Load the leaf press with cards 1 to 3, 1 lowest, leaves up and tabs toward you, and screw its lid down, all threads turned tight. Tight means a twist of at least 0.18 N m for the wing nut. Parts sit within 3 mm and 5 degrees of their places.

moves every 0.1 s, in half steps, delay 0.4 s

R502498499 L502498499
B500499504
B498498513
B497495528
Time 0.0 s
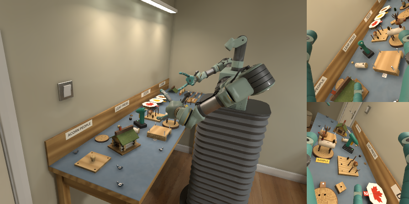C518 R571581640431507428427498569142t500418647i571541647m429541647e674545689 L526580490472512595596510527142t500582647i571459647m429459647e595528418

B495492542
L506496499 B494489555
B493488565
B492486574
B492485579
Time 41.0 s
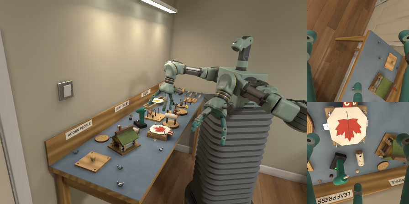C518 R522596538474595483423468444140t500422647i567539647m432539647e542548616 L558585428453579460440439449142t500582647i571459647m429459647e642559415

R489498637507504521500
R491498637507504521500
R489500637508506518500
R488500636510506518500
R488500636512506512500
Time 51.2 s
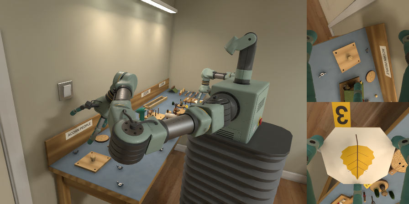C518 R614620633500600500404501528126t500429648i561536648m437536648e667560585 L443585431439579507422439510142t500582647i571459647m429459647e490559361

hold
hold
R482476477500496500500
R465456459500490500500
R443432438500484500500
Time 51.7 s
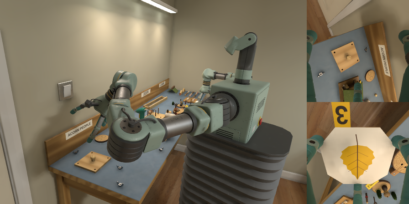C518 R616620633500600499404500528126t500429648i561535648m437536648e667560585 L443585432439579507422438510142t500582647i571459647m429459647e490559361

R433422424500482500500
R423416418500480500500
R423414416500480500500
R421414416500480500500
R423414416500480500500
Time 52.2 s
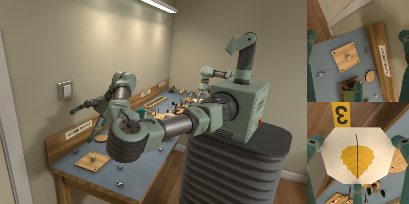C518 R609613626500600499402500522126t500429648i561535648m437536648e666559585 L443585432439579507422439510142t500582647i571459647m429459647e490559361

R422416414498480501500
R421422412498480501500
R415438408498480501500t499509502i487494502m515491503
R411458403500478500500t499509502
R406478399500478500500t499509502
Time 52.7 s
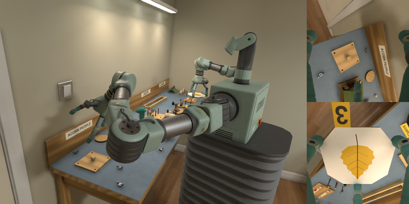C518 R591595609500600500400500507126t500429648i561535648m437536648e658553588 L443585432439579507422439510142t500582647i571459647m429459647e490559361

R404490398500478500500t499509501
R404496398498480501500t499509501
R404498398498480501500t499509501m516492503
R406498397499480503500t499509502
R406498397501480502500t499509502
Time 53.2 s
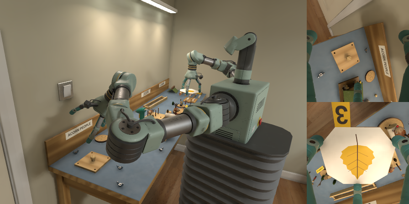C518 R572585588500600500400501492126t500428648i561535648m437535648e642543590 L443585432439579507422439510142t500582647i571459647m429459647e490559361

R406498397501480502500t499509502
R406498397500480500500t499509501
R404498398498480501500t499509501e372496461
R406500397498480501500t499509501m516491503e374502454
R407514400499478503500t499509502
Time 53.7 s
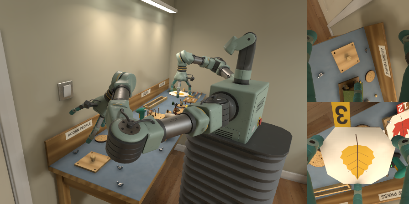C518 R551584566500600500403500477126t500428648i561535648m437536648e619538589 L443585432439579507422439510142t500582647i571459647m429459647e490559361

R414532406501476502500t499509502i487495502
R430566423501474502500t499509502
R450596445501474502500t499509501
R474622470498476501500t499509501e457614492
R491632489499478503500t499509501e476626499
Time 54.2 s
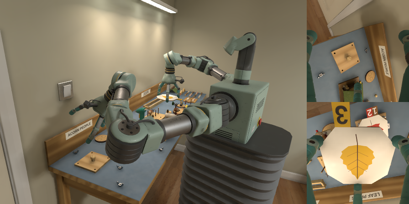C518 R530586544501600500408501462126t500428648i561535648m437536648e592536581 L443585431439579507422439510142t500582647i571459647m429459647e490559361

R501628497499482503500t499509502e492622501
R504618500501486502500t499509502e497606497
R504594500500490500500t499509502e500584496
R504572498t499509501e502566495
R502538499t499509501
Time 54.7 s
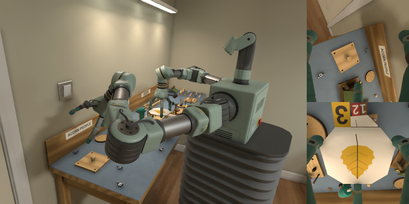C518 R520609535500600500416500446126t500428647i561535648m437536648e578553575 L443585431439579508422439510142t500582647i571459647m429459647e490559361

R503516501501500502500t499509501i488494502
R503502501t499509502
Rt499509502
Rt499509502i488495502
Rt498509502
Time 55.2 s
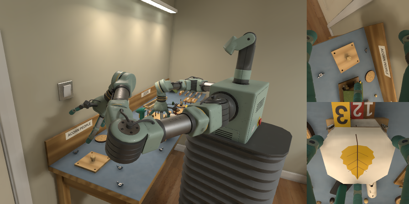C518 R521626535500600500419500441126t500428647i561535648m437536648e578571575 L443585431439579508422439510142t500582647i571459647m429459647e490559361

Rt498509501
R505496502t498509501
Rt498509501m516491503
Rt498509502
R504498500t498509502
Rt498509502
Rt498509502
Rt498509502
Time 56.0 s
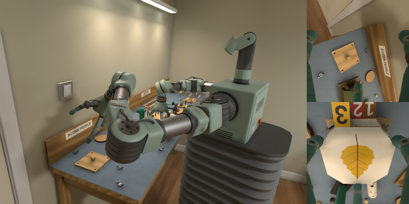C518 R521626535500600501419500441126t500428647i561535648m438536648e579571575 L443585431439579508422439510142t500582647i571459647m429459647e490559361

R506500499t498509501
R509506496500498500500t498509501
R512514493t498509501
R510520493t498509502m516490503
R507522497t498509502
R503522501t498509502
R503522501t498509502
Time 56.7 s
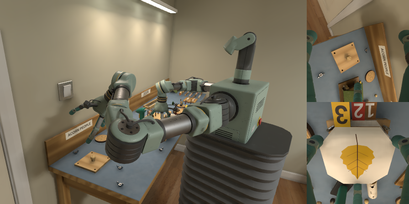C518 R522628535500600501420500440126t500428648i561535648m438535648e579572575 L443585431439579508422439510142t500582647i571459647m429459647e490559361

R503524501t498509501
R503520501t498509501
Rt498509501
R502502499t498509502m516491503
Rt498509502
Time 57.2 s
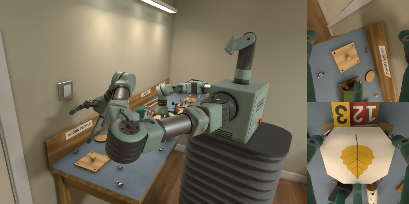C518 R522632534500600501420500440126t500428648i561535648m437535648e579575575 L443585431439579508422439510142t500582647i571459647m429459647e490559361

Rt498509502
Rt498509502
Rt498509501
Rt499507501i491497502m512493502 L504496505t500496500i496502500m504502500
Rt500502501i497499501m504498501 L508492523500498500500t500488500i489506500m511506500
R504496500t500499500i501500500m499500500 L512490547t500488500i490506500m510506500
R503480501t500498500i502501500m498501500 L517490580499496498500t500490500i491506500m509506500
R503462501t500497500i503502500m497502500 L521498600499494498500t500493500i491506500m509506500
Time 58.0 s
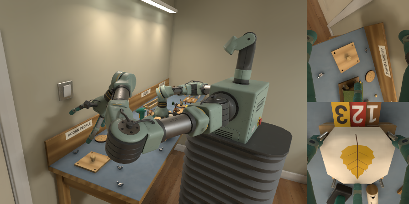C518 R522635534500600500420500440126t500428648i561535648m437535648e580577575 L443585431439579508422439510142t500582647i571459647m429459647e490559361

R503446501t500497500m498501501 L520534593501492497500t500495500i490506500m510505500
R504438500t500496500i502502500m499501500 L517576569501492497500t500495500i490505500m510505500
R504420498503506501500i502502499e493442503 L513610546501492497500t500494500i490505500m510505500
R503400497506512504500t500499499m499501499 L511620537501492497500t500493500i490505500m510506500
R503380497511520506500t500500499i502501499 L512622532501492497500t500492500i490506500m510506500
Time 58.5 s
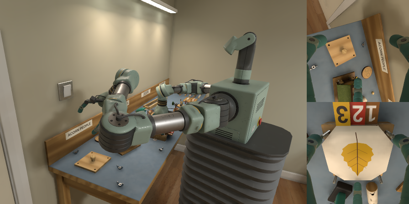C518 R522631534500600501420500440133t500425648i564537648m434537648e579575575 L445585445440580506421440508114t500566647i556468647m444468647e482559373

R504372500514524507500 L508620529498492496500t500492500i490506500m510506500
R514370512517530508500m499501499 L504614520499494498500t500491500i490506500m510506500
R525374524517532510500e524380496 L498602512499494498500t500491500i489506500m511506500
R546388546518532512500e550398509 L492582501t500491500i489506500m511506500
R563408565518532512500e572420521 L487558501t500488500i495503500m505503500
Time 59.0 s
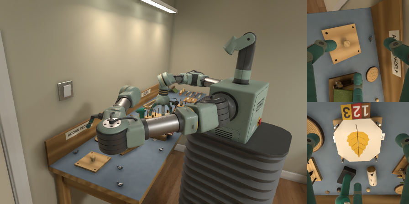C518 R522612534498600505416501446139t500422647i567539647m433538647e578560576 L447608455441581502419441503085t500556647i541476647m459476647e478569384

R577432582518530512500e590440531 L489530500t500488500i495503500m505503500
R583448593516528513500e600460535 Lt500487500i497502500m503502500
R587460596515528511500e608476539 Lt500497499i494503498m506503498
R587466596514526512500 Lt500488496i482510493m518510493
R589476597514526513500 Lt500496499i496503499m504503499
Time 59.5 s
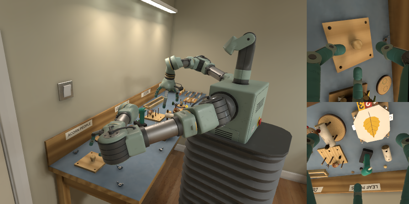C518 R529588543492598519405499468140t500422647i567539647m432539647e585535577 L445628457442582500418442500056t500541647i528483647m472483647e479580387

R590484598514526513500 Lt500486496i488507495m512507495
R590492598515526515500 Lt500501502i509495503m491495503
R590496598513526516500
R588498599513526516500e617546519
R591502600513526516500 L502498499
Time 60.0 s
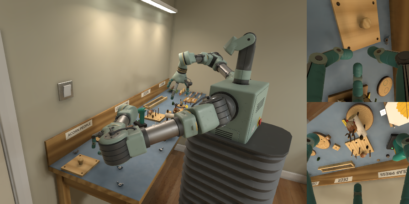C518 R547580564488594532401492487140t500422647i567539647m432539647e609528584 L445629457442582500418442500029t500528645i517490644m483490644e479581387

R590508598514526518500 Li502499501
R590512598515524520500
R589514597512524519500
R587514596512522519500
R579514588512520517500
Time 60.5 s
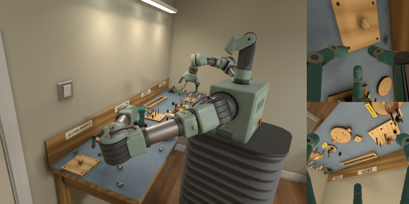C518 R566580586484589544402480505140t500422647i567539647m432539647e636535589 L445629457442582500418442500041t500528647i524486646m476486646e479581387

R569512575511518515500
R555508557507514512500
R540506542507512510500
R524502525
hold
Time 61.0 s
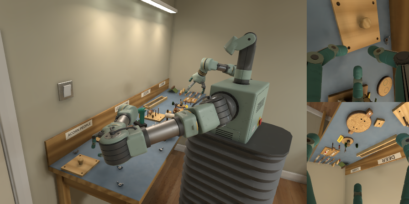C518 R584584607481582554408466518140t500422647i567539647m432539647e662549586 L445629457442582500418442500042t500529647i525485647m475486646e479581386

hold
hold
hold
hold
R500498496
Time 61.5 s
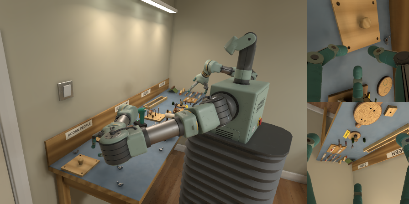C518 R591585614480579558411460523140t500422647i567539647m432539647e672554583 L445629457442582500418442500042t500529647i525485647m475486646e479581387

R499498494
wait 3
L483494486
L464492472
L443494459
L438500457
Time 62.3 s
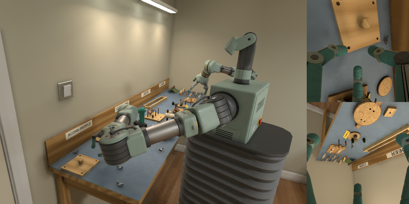C518 R591585614480579558411460523140t500422647i567539647m432539647e672553583 L445629457442582500418442500042t500529647i525485647m475486646e479581387

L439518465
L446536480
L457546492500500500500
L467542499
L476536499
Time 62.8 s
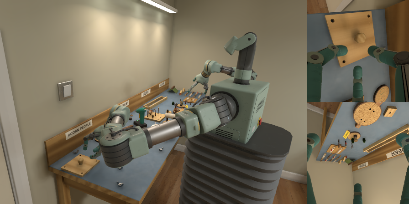C518 R591585614480579558411460523140t500422647i567539647m432539647e672553583 L435629451443582500418443500042t500529647i525485647m475486646e480579382

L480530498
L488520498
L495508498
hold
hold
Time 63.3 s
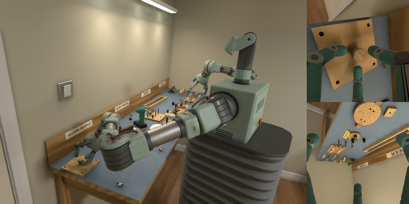C518 R591585614480579558411460523140t500422647i567539647m432539647e672553583 L427638449443582500418443500042t500529647i525485647m475486646e481582382

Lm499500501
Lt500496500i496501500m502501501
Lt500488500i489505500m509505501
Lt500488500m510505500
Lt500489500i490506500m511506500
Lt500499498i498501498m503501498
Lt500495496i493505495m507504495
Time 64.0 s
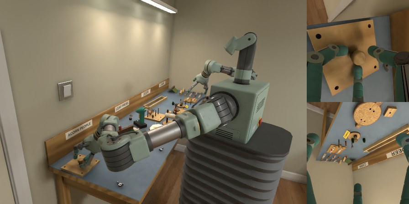C518 R591585614480579558411460523140t500422647i567539647m432539647e672553583 L425639449443582500418443500040t500528647i525486647m475486646e481584383

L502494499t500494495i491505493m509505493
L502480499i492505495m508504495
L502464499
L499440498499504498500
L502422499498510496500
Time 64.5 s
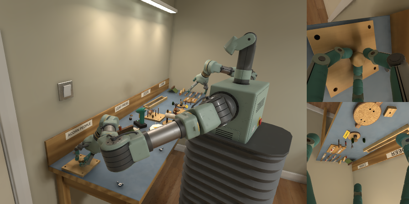C518 R591585614480579558411460523140t500422647i567539647m432539647e672553583 L425640449443582500418443500022t500519646i516490646m483491646e481584383

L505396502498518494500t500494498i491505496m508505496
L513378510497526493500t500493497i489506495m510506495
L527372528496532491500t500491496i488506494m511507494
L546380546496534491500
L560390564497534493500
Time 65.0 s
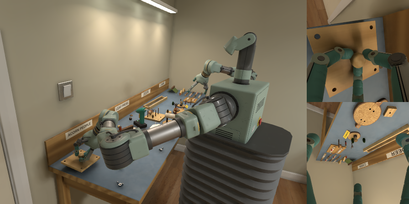C518 R591585614480579558411460523140t500422647i567539647m432539647e672553583 L425632449443582501418443502020t500518645i516491645m484491645e481580382

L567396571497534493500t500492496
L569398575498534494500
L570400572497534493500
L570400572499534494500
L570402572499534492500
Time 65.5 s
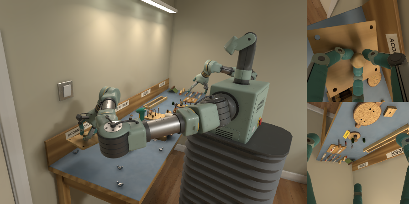C518 R591585614480579558411460523140t500422647i567539647m432539647e672553583 L432607456450586510417448522019t500517645i515491645m484491645e478570383

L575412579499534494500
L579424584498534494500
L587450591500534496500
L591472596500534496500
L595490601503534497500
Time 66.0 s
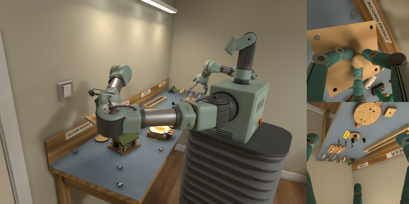C518 R591585614480579558411460523140t500422647i567539647m432539647e672553583 L447586473458588521423453543019t500517645i515491645m484491645e474559395

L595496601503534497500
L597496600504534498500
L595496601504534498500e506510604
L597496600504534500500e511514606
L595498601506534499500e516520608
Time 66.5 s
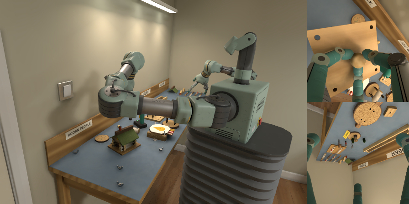C518 R591585614480579558411460523140t500422647i567539647m432539647e672553583 L467576495468590531436456563019t500517645i515491645m484491645e472551416

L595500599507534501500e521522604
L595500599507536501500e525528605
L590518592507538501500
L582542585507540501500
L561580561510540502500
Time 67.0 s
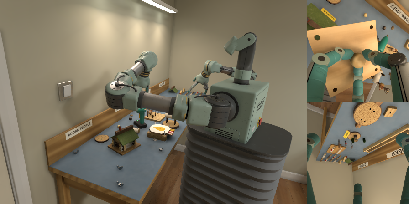C518 R591585614480579558411460523140t500422647i567539647m432539647e672554583 L486576516477589539452454575019t500517645i515491645m484491645e473552434

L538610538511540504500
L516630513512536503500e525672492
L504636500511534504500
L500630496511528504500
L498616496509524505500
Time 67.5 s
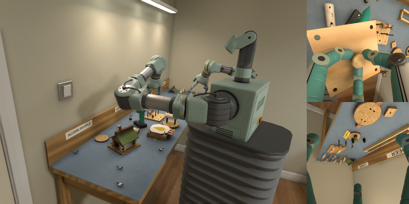C518 R591585614480579558411460523140t500422647i567539647m432539647e672552583 L505583536488587548475450583019t500517645i515491645m484491645e479562454

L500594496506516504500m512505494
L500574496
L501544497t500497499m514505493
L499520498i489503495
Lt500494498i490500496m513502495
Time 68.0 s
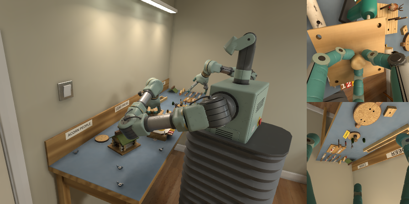C518 R591585614480579558411460523140t500422647i567539647m432539647e672553583 L507610539499583556497444582017t500516644i514493644m483492645e485595448

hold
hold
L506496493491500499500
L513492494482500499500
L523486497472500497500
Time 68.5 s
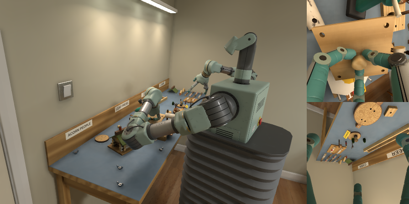C518 R591585614480579558411460523140t500422647i567539647m432539647e671553583 L508620539500582558501442582017t500517644i513495643m483494644e488604445

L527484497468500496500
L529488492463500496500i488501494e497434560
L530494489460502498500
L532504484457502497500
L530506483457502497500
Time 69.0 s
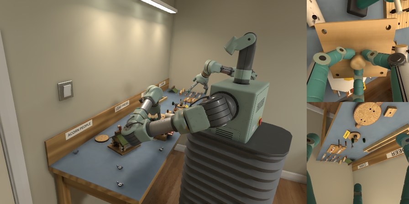C518 R591585614480579558411460523140t500422647i567539647m432539647e671553583 L509620539501586551501449586016t500516644i514494644m485492645e487599449

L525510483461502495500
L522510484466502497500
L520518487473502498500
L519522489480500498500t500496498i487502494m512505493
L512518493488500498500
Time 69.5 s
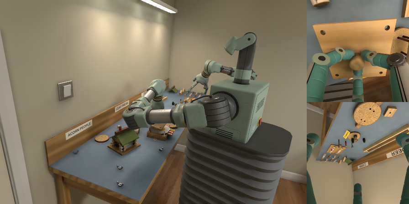C518 R591585614480579558411460523140t500422647i567539647m432539647e671553583 L516620536504597524500476597016t500514644i514492644m485491645e487585461

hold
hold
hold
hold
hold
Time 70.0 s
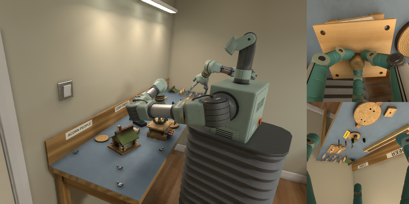C518 R591585614480579558411460523140t500422647i567539647m432539647e671553583 L520625534506600504501496600016t500514644i514492644m485491644e489580468

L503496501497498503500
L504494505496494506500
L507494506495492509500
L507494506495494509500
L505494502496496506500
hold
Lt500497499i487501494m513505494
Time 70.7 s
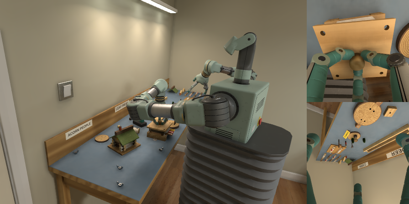C518 R591585614480579558411460523140t500422647i567539647m432539647e671553583 L520625534505600503500497600016t500514644i514492644m485491644e490579469

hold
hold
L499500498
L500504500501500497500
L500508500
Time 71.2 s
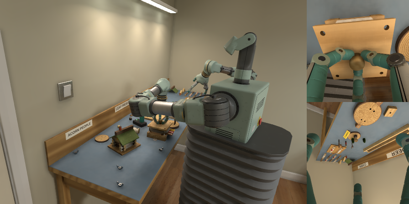C518 R591585614480579558411460523140t500422647i567539647m432539647e671553583 L521624535501600500497500600016t500514644i514492644m485491644e491576472

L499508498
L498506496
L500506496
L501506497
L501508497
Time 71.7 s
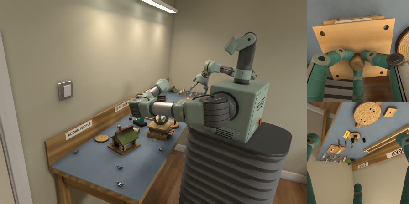C518 R591585614480579558411460523140t500422647i567539647m432539647e671553583 L521626536502600501497500600016t500514644i514492644m484491644e492577472

L501510497
L501512497
L501514497
L501512497
hold
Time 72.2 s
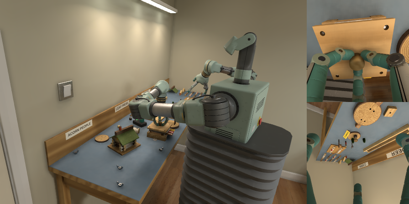C518 R591585614480579558411460523140t500422647i567539647m432539647e671553583 L521628535502600501497500600016t500514644i514492644m485491644e492579471

L501502497t500498499i486501494
hold
hold
Lt500499499i491502496m510504495
Lt500499500i496500499m504501499
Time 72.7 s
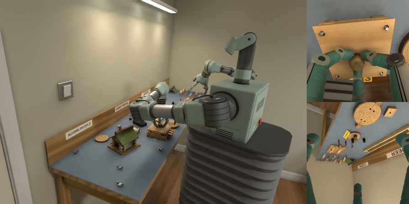C518 R591585614480579558411460523140t500422647i567539647m432539647e671553583 L521630535502600501497499600016t500514644i514492644m485491644e492581471

Lt500501500i501500500m499500500
Lt500502500i502499500m498499500
Lt500504500i503498500m497498500
Lt500505500i504497500m496498500
Lt500512502i509494502m491495502
Lt500514503i511493503m489494503
Lt500514503i512493503m489493503
Lt500512502i511494503m490494502
L498500496t500508502i510495503m492495502
L498486496t500499500i501500501m501501500
L498470496t500490498i492505498m511507497
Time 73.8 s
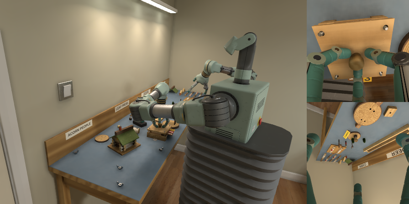C518 R591585614480579558411460523140t500422647i567539647m432539647e671553583 L521630536502600501497499600033t500524645i520488644m478487645e492581471

L498454496t500484495i484510494m519511493
L501446493t500486495i484509493m517510493
L501450478500494500500t500504502i505497503m495497503
L503458455500486500500i511494505
L502472423500474500500i512493505m488493505e462474451
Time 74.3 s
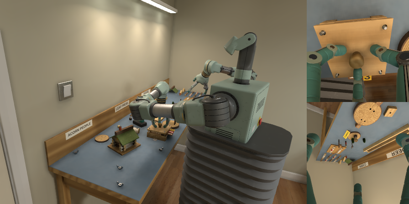C518 R591585614480579558411460523140t500422647i567539647m432539647e671553583 L521628536502600501497500600044t500531646i525485646m474485646e492580471

L503484394500466500500e453480431
L503494375498462501500
L503498375498464501500
L503498410498476501500
hold
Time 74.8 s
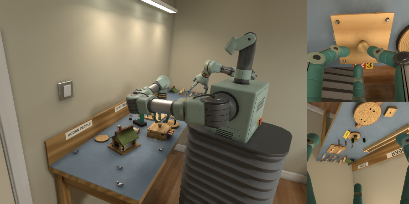C518 R591585614480579558411460523140t500422647i567539647m432539647e671553583 L521619528501600501487499599040t500529647i524486646m476486646e485570464

L502498488499496498500
L502498499
hold
L500498489500498500500t500496500i496502500m503502500
L499498452500488500500t500497499i497502499m503502499
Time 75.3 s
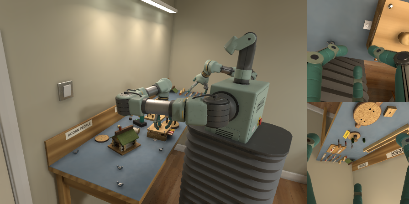C518 R591585614480579558411460523140t500422647i567539647m432539647e672553583 L521619508501600501468499595042t500529647i525485647m475486647e479567453

L502500412500476500500t500492498i491505497m509505497
L502510388500464500500t500498500i498501500m501501500
L504526392500460500500t500495498i494504498m506503498
L503552425498464501500t500502501i503499502m497498502e491540447
L503572462498470501500i502499501m499499501e502564473
